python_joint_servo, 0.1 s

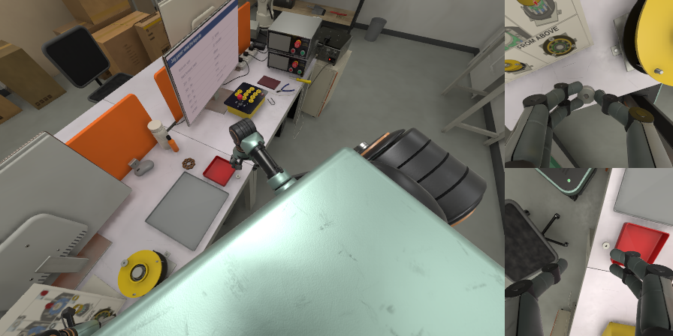R joints 5 3 101 3 -106 -41, 440 -254 198, 0 -1 -100, 75 66 0, 58, tips 0 -38 145, 12 37 146, -12 37 147. L joints -36 51 113 40 -71 110, 256 423 146, 0 4 -100, 1 -100 -4, 13, tips 0 15 145, 12 -17 147, -12 -14 146. Torso joints 892. Base. Camera 105 -38 887, 39 -30 -87, -60 -80 0
right.servo_j([0.083, 0.056, 1.766, 0.053, -1.845, -0.716])
right.gripper.move(0.058)
right.move_thumb(0.000, -0.038, 0.145)
right.move_index(0.012, 0.037, 0.146)
right.move_middle(-0.012, 0.037, 0.147)
left.servo_j([-0.631, 0.890, 1.972, 0.692, -1.232, 1.923])
left.gripper.move(0.013)
left.move_thumb(0.000, 0.015, 0.145)
left.move_index(0.012, -0.017, 0.147)
left.move_middle(-0.012, -0.014, 0.146)
torso.move(0.892)
base.move(0.000, 0.000, 0.000)

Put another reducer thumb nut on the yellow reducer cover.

right.servo_j([0.084, 0.057, 1.763, 0.055, -1.844, -0.715])
right.move_index(0.012, 0.037, 0.147)
left.servo_j([-0.484, 0.638, 2.045, 0.525, -1.505, 2.191])
left.gripper.move(0.000)
left.move_thumb(0.000, 0.005, 0.141)
left.move_index(0.012, -0.008, 0.144)
left.move_middle(-0.012, -0.009, 0.144)
